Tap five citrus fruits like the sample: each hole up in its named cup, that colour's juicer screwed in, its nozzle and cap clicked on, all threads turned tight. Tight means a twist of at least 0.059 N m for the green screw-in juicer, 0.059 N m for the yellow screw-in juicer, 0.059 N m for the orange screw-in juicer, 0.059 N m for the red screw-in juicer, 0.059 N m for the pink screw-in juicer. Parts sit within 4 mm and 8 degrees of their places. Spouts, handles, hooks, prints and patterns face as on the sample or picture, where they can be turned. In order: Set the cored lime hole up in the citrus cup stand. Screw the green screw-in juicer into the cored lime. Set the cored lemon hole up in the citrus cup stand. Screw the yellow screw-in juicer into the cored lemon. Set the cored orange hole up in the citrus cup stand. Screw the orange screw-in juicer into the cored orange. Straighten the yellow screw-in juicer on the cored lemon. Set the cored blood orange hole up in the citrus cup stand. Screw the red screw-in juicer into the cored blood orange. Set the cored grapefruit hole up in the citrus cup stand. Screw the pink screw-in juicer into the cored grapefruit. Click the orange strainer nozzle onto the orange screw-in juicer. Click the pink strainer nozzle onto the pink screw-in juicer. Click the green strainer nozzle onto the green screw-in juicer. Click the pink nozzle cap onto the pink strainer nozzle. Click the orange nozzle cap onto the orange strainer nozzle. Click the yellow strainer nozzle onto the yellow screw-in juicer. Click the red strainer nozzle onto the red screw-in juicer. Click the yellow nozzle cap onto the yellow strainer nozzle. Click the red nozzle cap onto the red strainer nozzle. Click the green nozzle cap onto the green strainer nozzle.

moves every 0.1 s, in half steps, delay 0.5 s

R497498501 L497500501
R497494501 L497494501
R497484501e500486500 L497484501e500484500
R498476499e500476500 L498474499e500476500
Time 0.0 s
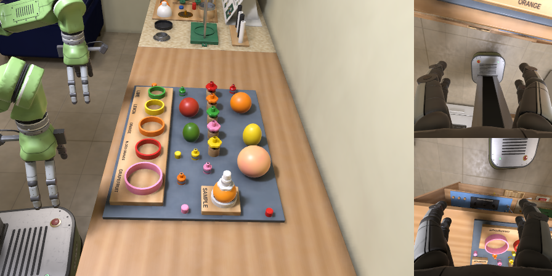C541 R419655389500600500483500599126t518426647i518574647m482574647r482426647e348619405 L412656484500600500517500401126t518574647i518426647m482426647r482574647e339610500

R498478499e500478500 L497478501e500478500
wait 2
R499498502
hold
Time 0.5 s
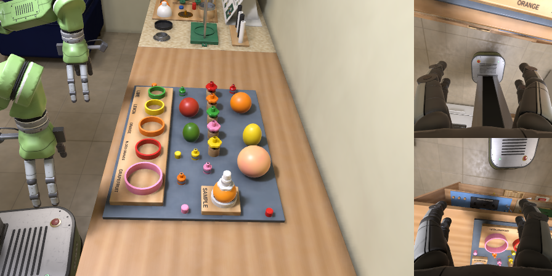C541 R419653389500600500483500599126t518426647i518574647m482574647r482426647e348617405 L412653484500600500517500401126t518574647i518426647m482426647r482574647e339609500

hold
R506500499493492500500t500504500i500496500m500496500r500504500 L507500504505504496500t500495500i500505500m500505500r500495500
R516500498484480502500t500510500i500490500m500490500r500510500 L518502509511508490500t500490500i500510500m500510500r500490500
R534502499473466501500t500512500i500489500m500489500r500511500e519492496 L535502516520512484500t500488500i500512500m500512500r500488500
R551500495461454501500t500510500i500489500m500489500r500511500 L552502520526516479500t500490500i500511500m500511500r500489500
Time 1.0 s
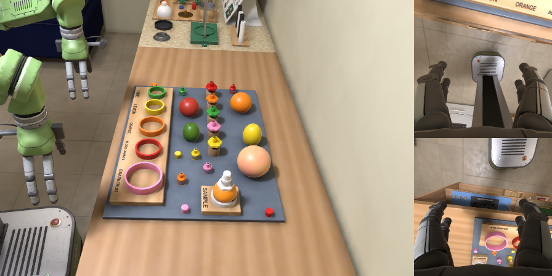C541 R419651389500600500483500599126t518426647i518574647m482574647r482426647e348615405 L412652484500600500517500401126t518574647i518426647m482426647r482574647e339606500

R574492493450442500500t500507500i500489500m500489500r500511500 L572496526533522471500t500493500i500511500m500511500r500489500
R586484492442434500500t500505500i500489500m500489500r500511500 L586490530536524466500t500495500i500511500m500511500r500489500
R598474493442432498500t500505500i500489500m500489500r500511500 L593480533539524463500t500495500i500510500m500510500r500490500
R601464495441432495500t500506500i500496500m500496500r500504500 L595474531537524462500t500494500i500504500m500504500r500496500
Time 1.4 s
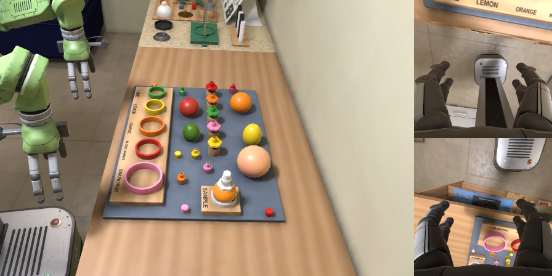C541 R421652388499600493474507596117t518433647i518567647m482567647r482433647e349615404 L415652486504600505513505401117t518567647i518433647m482433647r482567647e339606500

R603454496441434495500t500507500i500496500m500496500r500504500 L595466531537524462500t500493500i500504500m500504500r500496500
R603448496441438495500t500501500i500494500m500494500r500506500 L593458530535524461500t500499500i500507500m500507500r500493500
R606444495441440495500t500514500i500472497m500472497r500528497 L591452529535524461500t500485500i500529497m500529497r500471497
R605440497440440497500t500501500i500500499m500500499r500500499 L590448530534524463500t500499500i500500499m500500499r500500499
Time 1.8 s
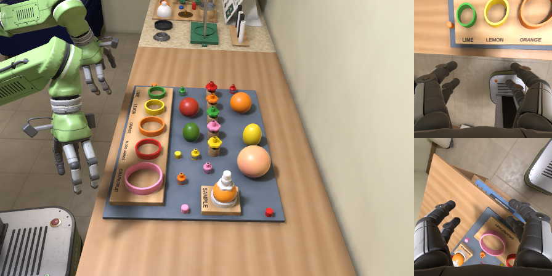C541 R437650386509591459438537569094t518443647i518553647m482553647r482447647e357614405 L431651492525593526501527404094t518557647i518447647m482447647r482553647e343609499

R605438500437442497500t500502500i500506500m500506500r500494500 L590444530534524463500t500499500i500493500m500493500r500507500
R604438499436442499500t500496499 L587442531536524464500
R599438498434444502500 L583438533536526464500
R596438496431444503500 L580436535537528465500
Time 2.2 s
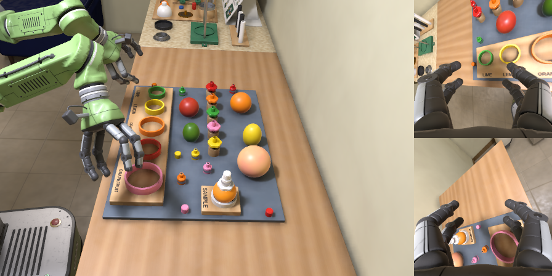C541 R457641384532571437420555522083t518449647i518548647m482548647r482452647e364616408 L449645498549577540496548412083t518551647i518452647m482452647r482548647e347612497

R590444497430444504500 L574436537540530469500
R584450495427444505500 L569436538541534470500t500500499
R575456494421442508500 L563440539545538472500
R561466495421444508500 L553450540546540477500
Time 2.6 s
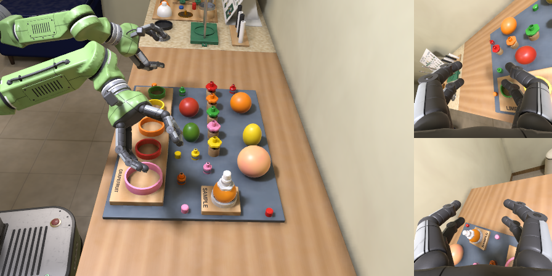C541 R483627384563538432425550458078t518452647i518546647m482546647r482454647e369617409 L471632505575547546498571430079t518548647i518453647m482453647r482547647e350615497

R535478497442458505500 L532466531536530485500
R514490497465474503500 L513482520523520491500
R504496498477484502500 L502492511515514495500
R503498499480486501500 L501494510513512499500
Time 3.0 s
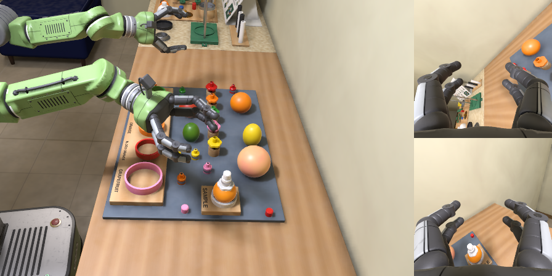C541 R503615384586510450449514415080t518452646i518547647m482547647r482453647e373618408 L488618513591518536502588453080t518548647i518452647m482452647r482548647e354617499

R504498501480486501500 L503494509513512499500
R504498501479486503500 L508496510513512499500
R503498502481486504500 L505496511511512498500
R504496501482486502500 L501492513512512496500
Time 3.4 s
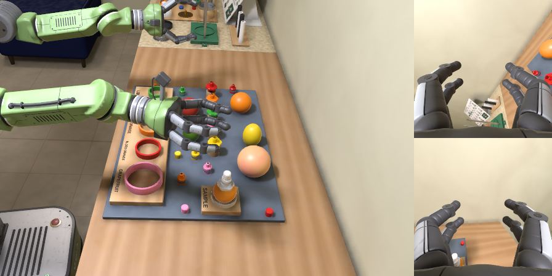C541 R511611385596499472473478406080t518452646i518547647m482547647r482453647e373615404 L494612517598503520502596474080t518548646i518452647m482452647r482548647e356615502

R503498502479484503500e506478494 L497494512514512497500e514440512
R498502506467478502500 L495504508521522502500e511470517
R493512514452466507500 L490516508528530509500e510480521
R490522519445460512500 L486522510531534511500e511480524
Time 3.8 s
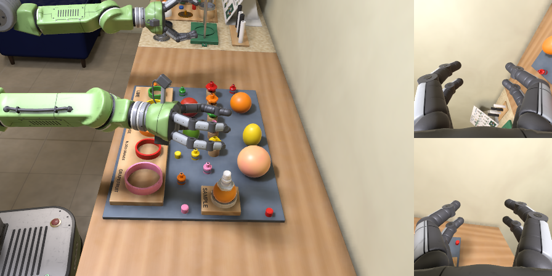C541 R512611385598498482482464408080t518452646i518547647m482547647r482453647e373612403 L496611519599501512501598482080t518548646i518452647m482452647r482548647e357607504

R479524525441454509500e502508489 L477528506533538515500e508488524
R464528536432446508500e503498488 L460542503538546522500e504494527
R447538544428438508500e500494488 L445552500539548528500e499500523
R434546550430436509500 L436558496540546531500
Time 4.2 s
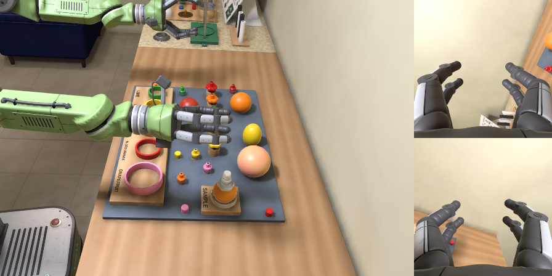C541 R513610387600496495493448415080t518452646i518547647m482547647r482453647e374607401 L496611521600499499501600495080t518548646i518452647m482452647r482548647e359594506

R427548553433436511500 L429556492539544532500
R423548552436436510500 L424552491537542534500
R417548551437434512500 L420548491536540536500
R413548548437434512500 L417542491536540536500
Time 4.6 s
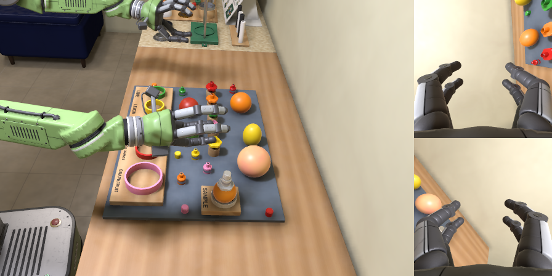C541 R508617394595509528523417450080t518452646i518547647m482547647r482453647e374609398 L490619521595516472490597522080t518548646i518452647m482452647r482548647e360591511

R411544545437434512500e506442506 L416538493538538537500e497540498
R410538539437432512500e505448511 L414530496541536536500e499542494
R409526533436432513500e507478514 L415520499544536536500
R409520526434430514500e507502519 L415510502546536535500
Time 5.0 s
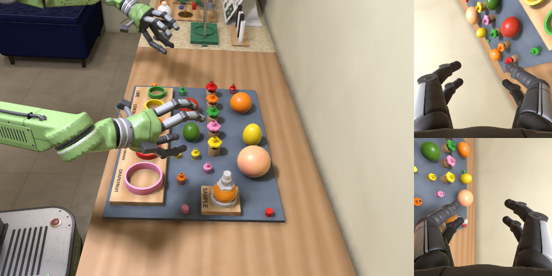C541 R492629405574536557539408507080t518452646i518547647m482547647r482453647e373608396 L475631519576546455480584551080t518548646i518452647m482452647r482548647e358591514

R418502520430430512500e509498523 L419492507549534535500
R426486518425430508500e509498530 L422480509553532532500
R440470515430436504500 L434470509550530526500
R457462515441448502500 L450466508545526520500
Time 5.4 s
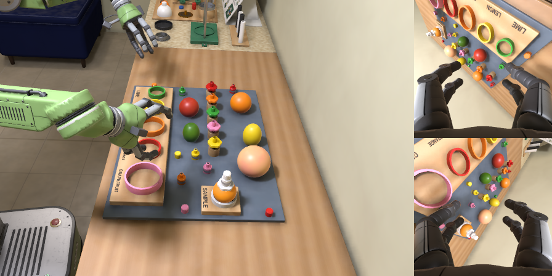C541 R473639413542568560530427562080t518452646i518547647m482547647r482453647e373600397 L456640518548575456477560577080t518548646i518452647m482452647r482548647e356596513

R471462515455462499500e506496523 L466468504534518513500
R483468515469474499500e507502519 L479472498523512508500
R492480509484484499500 L491484496512508503500
L498492496
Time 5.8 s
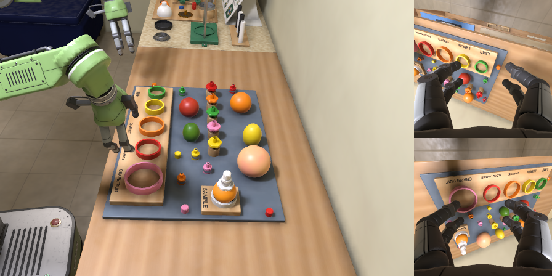C541 R456640415514594530495471595080t518452646i518547647m482547647r482453647e373601402 L439639521520596480486523596080t518548646i518452647m482452647r482548647e355592510

hold
hold
hold
hold
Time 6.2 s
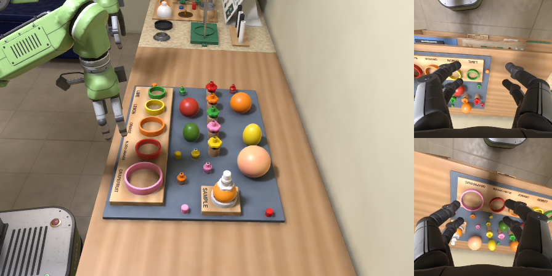C541 R450633417510599504471499596080t518452646i518547647m482547647r482453647e373600407 L432633523511599500496501600080t518548646i518452647m482452647r482548647e354594507

hold
hold
hold
R496498499 L497498498
L494498498
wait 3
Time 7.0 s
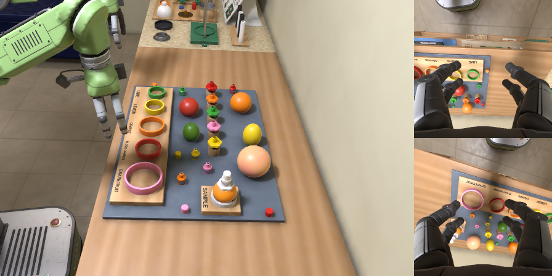C541 R450633417510599503470500595080t518452646i518547647m482547647r482453647e373599407 L433633523511599500497500600080t518548646i518452647m482452647r482548647e354593507

B501500499
B507501496
B517502491
L503500499 B529503485
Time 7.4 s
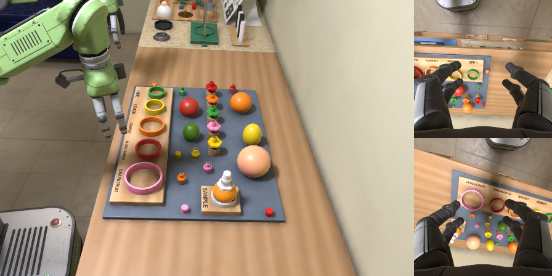C541 R450633417510599503470500595080t518452646i518547647m482547647r482453647e372599407 L432633523511599500497500600080t518548646i518452647m482452647r482548647e353594506

B539504480
B547505477
B551505474
B552504473
B549504474
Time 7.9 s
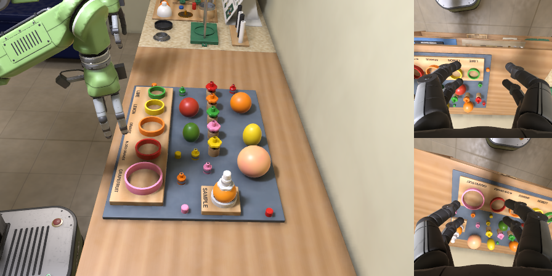C541 R451633416510599503470500595080t518452646i518547647m482547647r482453647e375599407 L433633522511599500498500600080t518548646i518452647m482452647r482548647e357594507

B543504478
B535504482
B525502487
B513501493
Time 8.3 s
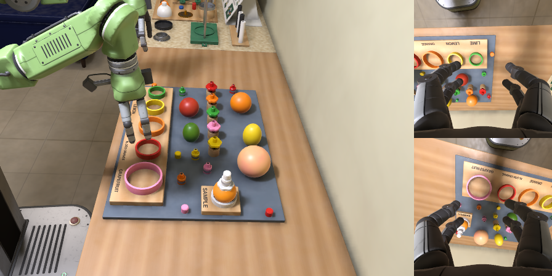C541 R468633413510599503477500597080t518452646i518547647m482547647r482453647e390599409 L458633520511599499505500600080t518548646i518452647m482452647r482548647e378594509

hold
hold
R493496500
hold
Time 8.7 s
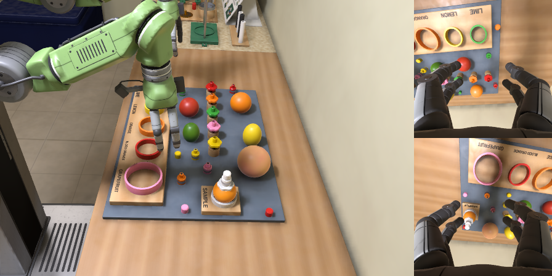C541 R483633408510599502483500598080t518452646i518547647m482547647r482453647e404599409 L479633515511599499511500599080t518548646i518452647m482452647r482548647e400593510

hold
hold
hold
hold
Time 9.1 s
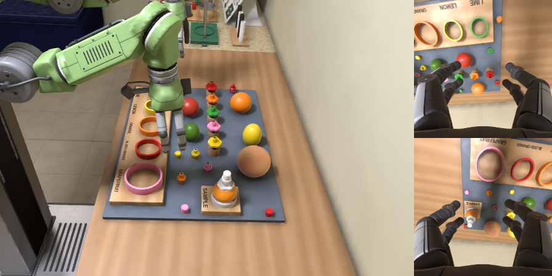C541 R486633406510599502485500599080t518452646i518547647m482547647r482453647e407599408 L485633514511599499512500599080t518548646i518452647m482452647r482548647e403593510

hold
hold
R500500507510510511500 L500510481500498500500t500497500i500503500m500503500r500497500
R508502517519520522500 L510524459501498503500t500495500i500507500m500507500r500493500e515522491
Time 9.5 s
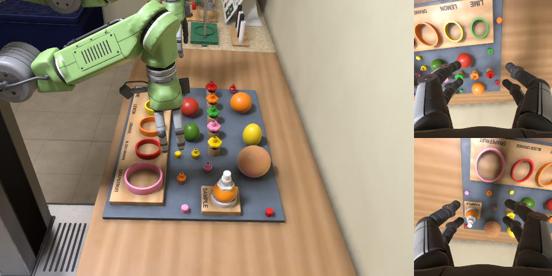C541 R486633407510599502485500599080t518452646i518547647m482547647r482453647e407599408 L484633514511599499512500599080t518548646i518452647m482452647r482548647e404593510

R515502522526526529500e553454489 L517536437499496504500t500481498i500528496m500528496r500472496e524534485
R513504523527528532500e556456487 L520544422499494504500t500497500i500502500m500502500r500498500e528532480
R511504524529530533500e532476492 L519550412499494504500i500496500m500496500r500504500e525514476
R506502523530530534500 L519550409499494504500
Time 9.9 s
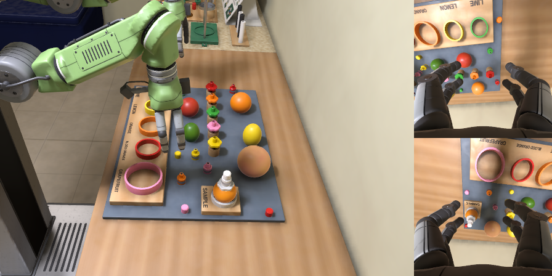C541 R485633407511599502485500599080t518452646i518547647m482547647r482453647e407599408 L484633514511599499512500599080t518548646i518452647m482452647r482548647e404593510

R505502525530530534500 L516550410499494504500
R507500526530532534500 L517548408499494504500
R507504526530532534500e548478479 L519550409499494504500
R508506524530530534500e543496478 L519550412499494504500e525504480
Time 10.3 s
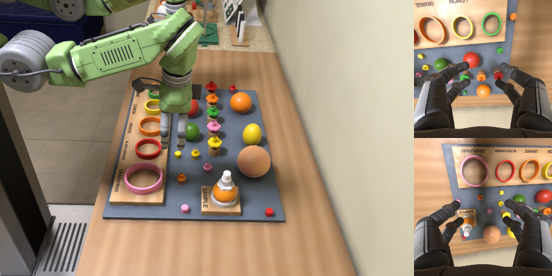C541 R487633411496599515500485599080t518452646i518547647m482547647r482453647e417591407 L487638504509600499510500599053t518537646i518467646m482467646r482533646e408599507

R508506524529530533500 L520548415499494502500e540500461
R507504526529530533500 L518544421501494503500e541496463
R504504527530532531500 L513534439499494502500e535498468
R504504527530532531500 L506522461
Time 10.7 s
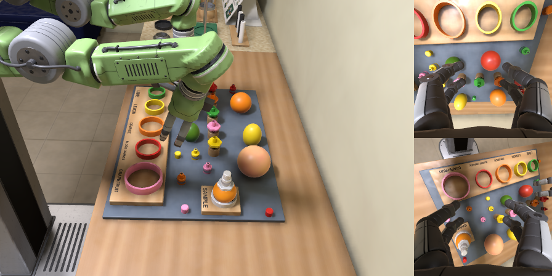C541 R489634417476588541531467589080t518452646i518547647m482547647r482453647e427583403 L491651483504600500505500600068t518542646i518458646m482458646r482542646e415600501

R503506528530532534500 L500510481497498501500
R503506528530530534500
R505506529529530533500
R506506528529532533500
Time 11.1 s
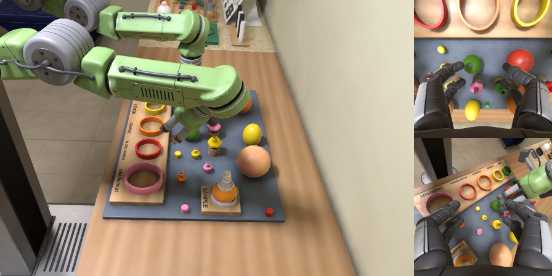C541 R491635423467570564558461572080t518452646i518547647m482547647r482453647e436581399 L496661466501600501501499600069t518542646i518458646m482458646r482542646e423600493

R503506528529532533500
R503506528529530533500
R502506530530530534500
R503504528530530531500
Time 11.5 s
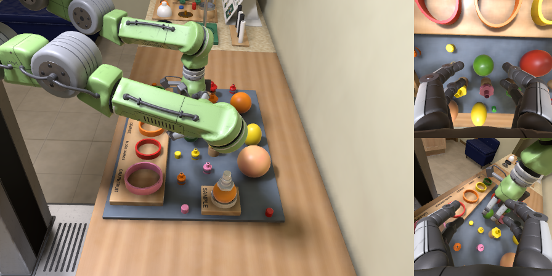C541 R492636429470546583580466548080t518452646i518547647m482547647r482453647e439586395 L497664460500600500499500600069t518542646i518458646m482458646r482542646e426599490

R501504524526526526500
R500502519517520521500
R498500513511512512500
hold
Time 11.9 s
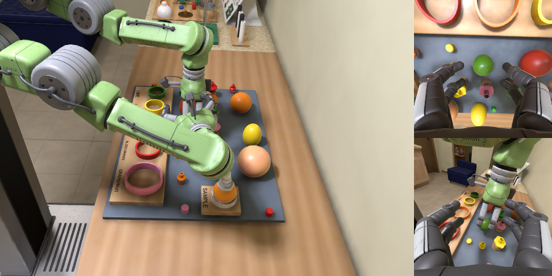C541 R494636434479525595594478526080t518452646i518547647m482547647r482453647e437592394 L497664460500600500499500600069t518542646i518458646m482458646r482542646e426599490

hold
hold
hold
Re476548508
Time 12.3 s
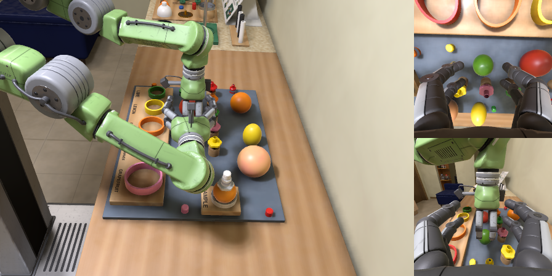C541 R496637440497502600600498503080t518452646i518547647m482547647r482453647e432598396 L497664460500600500499500600069t518542646i518458646m482458646r482542646e426599490

Re476548508 L498498503
R495498504
L498498503
R498498503
Re477548506
hold
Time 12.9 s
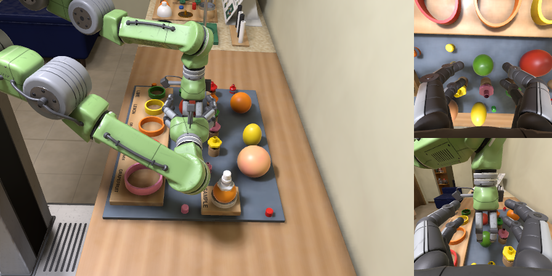C541 R496637440499500600600500501080t518452646i518547647m482547647r482453647e432599396 L497664460500600500499500600069t518542646i518458646m482458646r482542646e426599490

hold
L497516501t500497500i500503500m500503500r500497500
L498532499501502498500t500495500i500505500m500505500r500495500
L500542500i500505500m500505500r500495500
L500540500t500495500i500505500m500505500r500495500
L498538503t500495500i500505500m500505500r500495500
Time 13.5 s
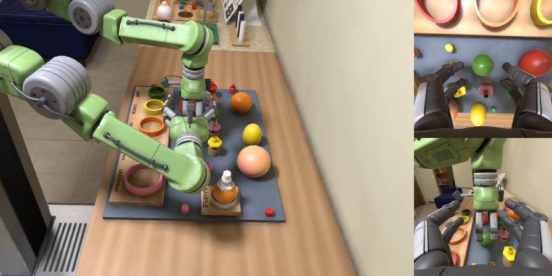C541 R496637440499500600600500501080t518452646i518547647m482547647r482453647e431599396 L497664460500600500499500600069t518542646i518458646m482458646r482542646e426599490

L499530502i500505500m500505500r500495500
L498516503t500495500i500505500m500505500r500495500
Lt500496500i500505500m500505500r500495500
Lt500496500i500505500m500505500r500495500
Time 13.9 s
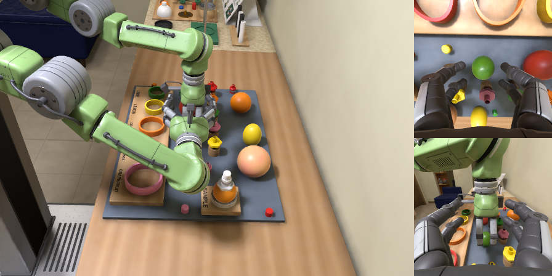C541 R496637440499500600600499501080t518452646i518547647m482547647r482453647e431599396 L498670460500600500500500600061t518538646i518461646m482461646r482539646e426601490

L497498501t500496500i500505500m500505500r500495500
Lt500496500i500505500m500505500r500495500
Lt500496500i500505500m500505500r500495500
Lt500496500i500505500m500505500r500495500
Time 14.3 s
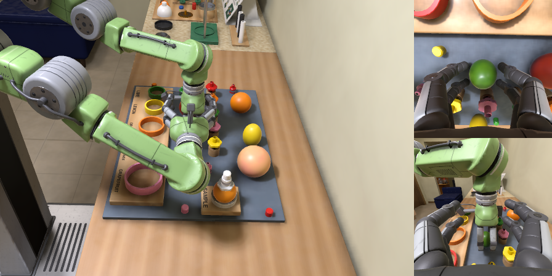C541 R496637440499500600600500501080t518452646i518547647m482547647r482453647e431599396 L498676460500600500500500600051t518533646i518467646m482467646r482533646e427603490

Lt500499500i500501500m500501500r500499500
Lt500495499i500509498m500508498r500492498
Lt500489497i500516495m500516495r500485495
Lt500486495i500521493m500520493r500480493
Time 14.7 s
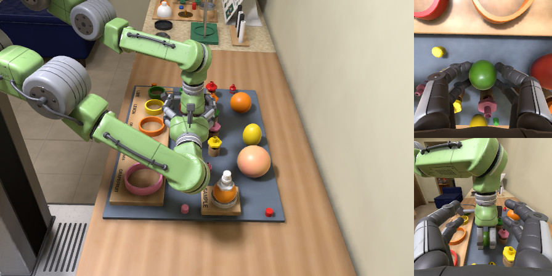C541 R496637440499500600600499501080t518452646i518547647m482547647r482453647e431599396 L497676460500600500500500600040t518528646i518472646m482472646r482528646e426603490

hold
Lt500489496i500516495m500515495r500484495
Lt500492498i500512497m500511497r500488497
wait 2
R499498502e497506501 L499478502497500501500
R500500500499502502500e497512501 L498458503493500500500
Re497510501 L497446505481500500500t500491497i500513496m500512496r500486496
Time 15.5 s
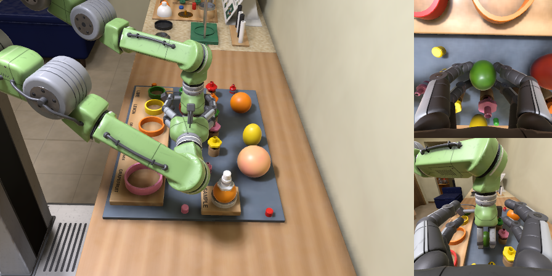C541 R496637440499500600600500501080t518452646i518547647m482547647r482453647e431599396 L497676460500600500500500600034t519525646i518475646m482476646r482524646e426603490

L496446507467500500500
L497452508457500500500t500489497i500516495m500515496r500484495
L496462509454500501500t500488496i500518494m500517494r500483494
R498498503 L497468508454500501500r500482494
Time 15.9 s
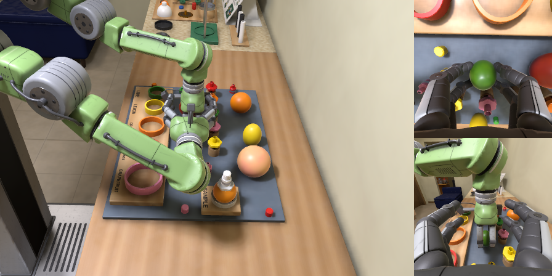C541 R496637440499500600600500501080t518452646i518547647m482547647r482453647e431599396 L498674460500600499500501600034t519526646i518475646m482476646r482524646e426603490

L498468506454500501500i500518494
L496468507454500501500
L496468507455500499500
L496470507455500499500
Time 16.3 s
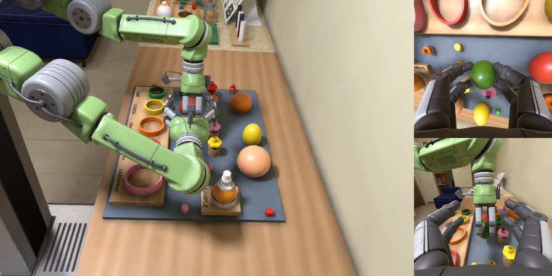C541 R496637440500500600600500500080t518452646i518547647m482547647r482453647e430600396 L497663460501597475500525597034t519525646i518475646m482476646r482524646e423602496

L496472507454500501500
L497472505452500500500
L497470505452500500500
L497470505454500501500
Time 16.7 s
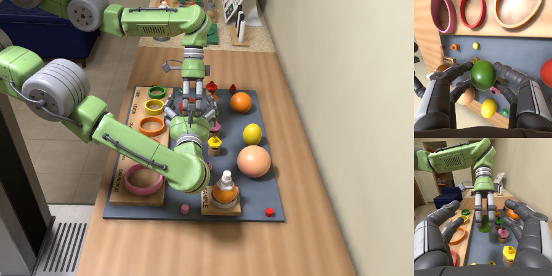C541 R496637440500500600600500500080t518452646i518547647m482547647r482453647e430600396 L497658460501586448499552586033t519525646i518476646m482477646r482524646e420603503

L495470504454500501500
L496470502453500498500
L496472502453500498500
L496472502455500499500
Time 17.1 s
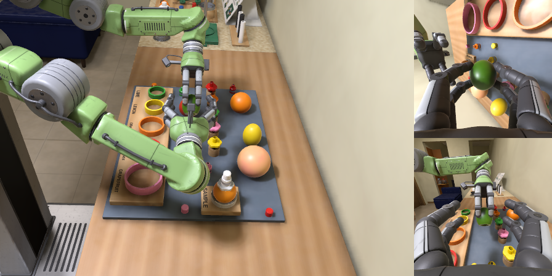C541 R496637440500500600600500500080t518452646i518547647m482547647r482453647e430600396 L497650461501561421500579561033t519525646i518476646m482477646r482524646e419605508

L496472502457500500500
L496478502464500500500
L496484502474500500500
L496490499486500500500
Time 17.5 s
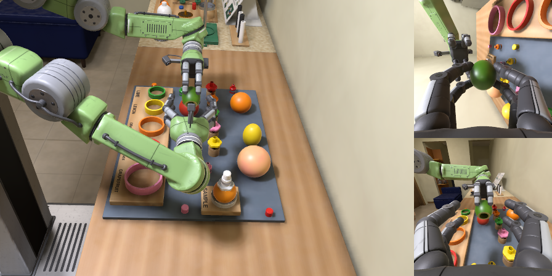C541 R496637440500500600600500500080t518452646i518547647m482547647r482453647e430600396 L496643461502532405500595532033t519525646i518476646m482477645r482524646e420606512

hold
hold
L497498501
hold
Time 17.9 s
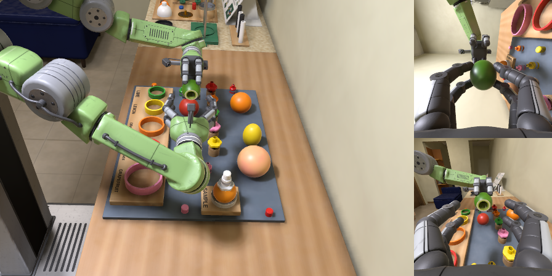C541 R496637440500500600600500500080t518452646i518547647m482547647r482453647e430600396 L496638461502504400500600504033t519525646i518476646m482477645r482524646e423608514

hold
R498498518503498499500t500506501i500495500m500495500r500505500e500508507
R499498535e496518517
R498498547504498501500t500506500
R498496547506498499500t500504500i500495500m500495500r500505500
R496498546t500504500i500495500m500495500r500505500
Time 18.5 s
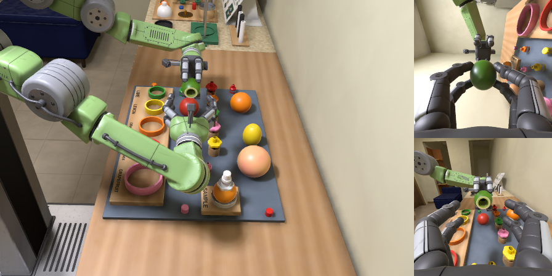C541 R496637440500500600600500500080t518452646i518547647m482547647r482453647e430600396 L496637461502500400500600500033t519525646i518476646m482477645r482524646e424608514

R497498541t500504500i500495500m500495500r500505500
R498498537t500505500i500495500m500495500r500505500
R497498529t500505500i500495500m500495500r500505500
R496498517t500505500i500495500m500495500r500505500
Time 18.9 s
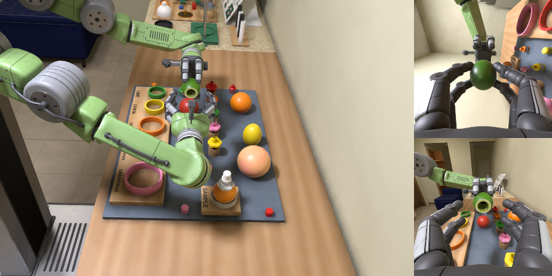C541 R496637446498498600600500502070t518457647i518543647m482543647r482457647e430603399 L496637461502501400500600501033t519525646i518476646m482477645r482524646e423609514

Rt500505500i500495500m500495500r500505500
Rt500506500i500495500m500495500r500505500
Rt500506500i500495500m500494500r500505500
Rt500506500i500494500m500494500r500506500
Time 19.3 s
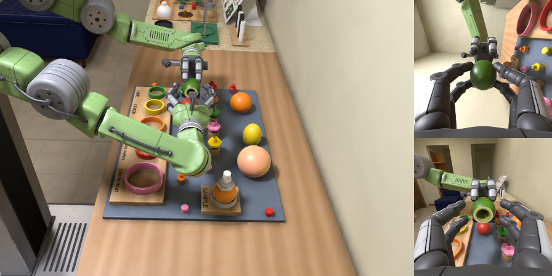C541 R496637455497497600600500503060t518462647i518538647m482538647r482462647e429604403 L496637461502500400500600500033t519525646i518476646m482477645r482524646e423609514

Rt500506500i500494500m500494500r500506500 Lt499487496i501518494m501516495
Rt500506500i500494500m500494500r500506500
Rt500507499i500493499m500493499r500506499
Rt500508499m500493499r500506499
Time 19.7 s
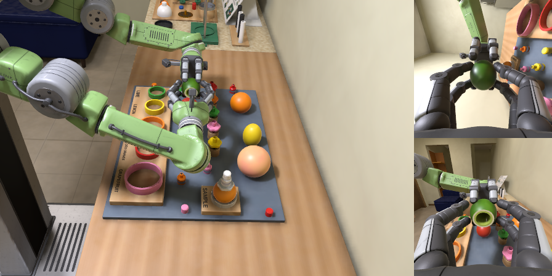C541 R496637457498497600600500502048t518469647i518533647m482533647r482468647e428604404 L496637461502500400500600500033t519525646i518476646m482477645r482524646e423609514

Rt500508499i500492499m500493499r500507499
hold
Rt500502499r500501500
Rm500492499
